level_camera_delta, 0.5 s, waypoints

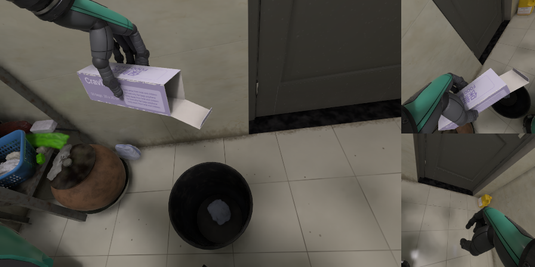R 372 243 11, -7 98 -16, 50 18 85, 14, tips 15 26 124, 15 67 125, 6 44 74, -10 40 66, -22 39 60. L -170 206 275, -11 96 -26, -39 -28 -88, 47, tips 15 -15 124, 21 -77 125, 4 -77 125, -12 -77 122, -28 -76 109. Base. Head 25 30. Camera 1005, -17 81 56, 98 20 0

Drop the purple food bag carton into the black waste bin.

R500502500500500499500t500500501i500500500m500500500r500501500l500500500 L527617509501468500486t500476495i500512498m501506499r501503499l500502500 B500500500
